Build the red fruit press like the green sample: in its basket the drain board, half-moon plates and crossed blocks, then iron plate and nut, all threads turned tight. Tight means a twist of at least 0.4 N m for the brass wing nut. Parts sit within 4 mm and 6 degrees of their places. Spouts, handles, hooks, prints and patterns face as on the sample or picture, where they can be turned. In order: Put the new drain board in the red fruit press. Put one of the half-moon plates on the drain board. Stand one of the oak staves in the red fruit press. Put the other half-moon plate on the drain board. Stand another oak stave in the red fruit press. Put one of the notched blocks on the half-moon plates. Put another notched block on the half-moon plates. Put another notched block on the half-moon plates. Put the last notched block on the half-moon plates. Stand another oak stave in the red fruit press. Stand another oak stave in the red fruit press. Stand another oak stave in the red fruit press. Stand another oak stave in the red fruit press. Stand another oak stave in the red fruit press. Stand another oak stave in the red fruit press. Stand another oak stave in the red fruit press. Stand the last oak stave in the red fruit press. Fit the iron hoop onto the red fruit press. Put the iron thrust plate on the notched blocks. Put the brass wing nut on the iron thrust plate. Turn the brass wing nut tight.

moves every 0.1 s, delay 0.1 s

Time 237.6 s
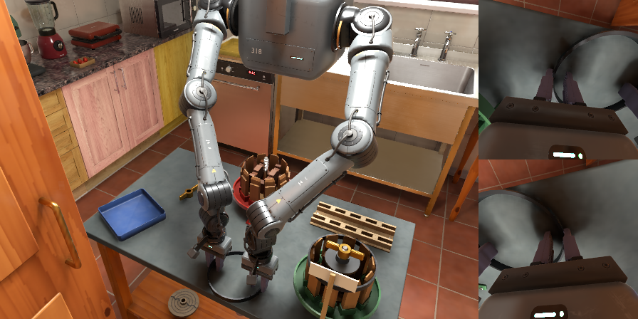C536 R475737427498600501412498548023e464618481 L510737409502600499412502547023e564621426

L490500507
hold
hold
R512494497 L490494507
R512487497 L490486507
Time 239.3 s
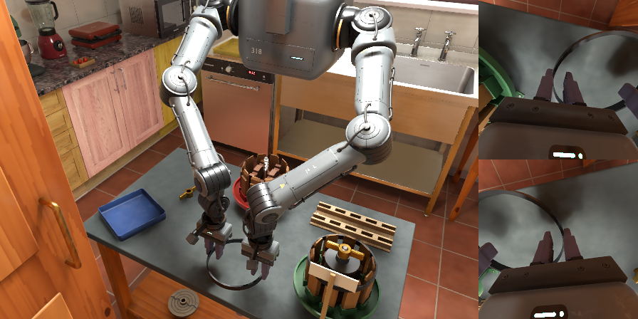C536 R475723427497600501412497547024e451608479 L510723409502600499412503546024e569614420

B495500500
B494500500
B493500500
B492500500
B491500500
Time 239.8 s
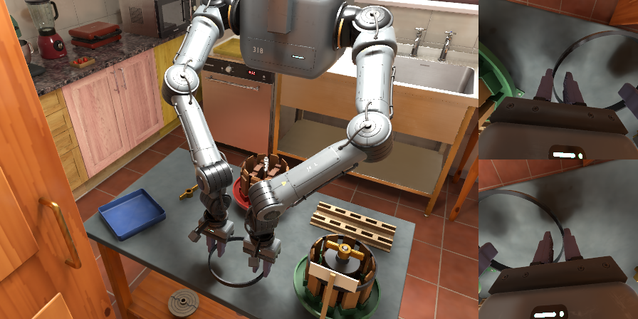C536 R477723430497600501412497547024e452608481 L511723412502600499412503546024e571614423

B490500500
B490500500
B490500500
B490500500
B490500500
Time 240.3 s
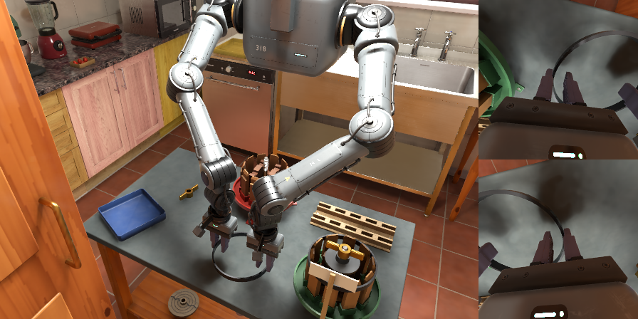C536 R479723434497600501412497547024e455608486 L514723416502600499412503546024e573614427

B490500500
B491500501
B492500501
B493500500
B494500500
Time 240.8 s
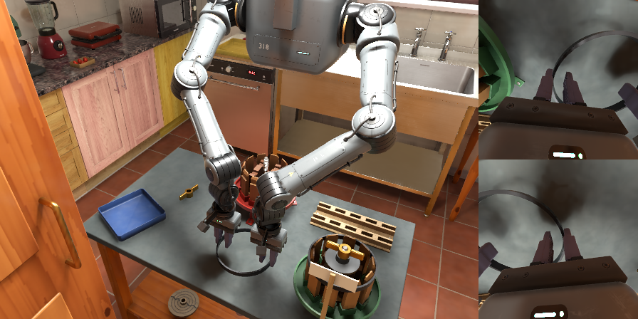C536 R482723439497600501412497547024e457608490 L516723421502600499411503546024e576614432

B495500500
B497500500
B498500500
hold
B499500500
